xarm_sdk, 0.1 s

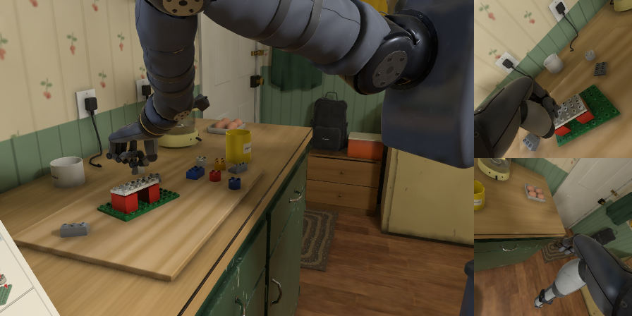R 464 -208 252, 0 0 -100, 100 0 0, 96, tips 15 -12 123, 21 106 124, 4 106 125, -13 107 122, -28 104 102. L 416 511 104, 19 8 -98, -89 -40 -21, 0, tips 25 -49 83, 17 -52 125, 6 -44 76, -10 -40 71, -24 -38 67. Base. Camera -374 703 390, 83 -46 -31, -49 -87 0
right.set_servo_cartesian([464.3, -208.5, 252.1, -180.0, 0.0, 90.0])
right.set_gripper_position(850)
right.move_thumb(14.9, -12.0, 123.1)
right.move_index(21.1, 105.6, 124.2)
right.move_middle(3.9, 106.3, 125.3)
right.move_ring(-12.5, 106.7, 121.6)
right.move_little(-28.2, 104.3, 102.2)
left.set_servo_cartesian([415.6, 511.1, 104.3, -168.2, -0.1, -65.8])
left.set_gripper_position(0)
left.move_thumb(24.9, -48.6, 82.9)
left.move_index(17.2, -51.5, 125.3)
left.move_middle(6.2, -44.1, 76.3)
left.move_ring(-10.0, -40.0, 70.9)
left.move_little(-24.1, -37.7, 66.9)
base.move(0.0, 0.0, 0.0)

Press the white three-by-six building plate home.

right.set_servo_cartesian([464.4, -208.5, 252.0, -180.0, 0.0, 90.0])
left.set_servo_cartesian([415.7, 511.2, 103.7, -168.2, -0.1, -65.8])
left.move_thumb(21.6, -44.8, 81.1)
left.move_index(17.0, -48.4, 124.4)
left.move_middle(6.3, -43.7, 74.9)
left.move_ring(-10.0, -40.0, 66.3)
left.move_little(-21.5, -38.4, 62.0)
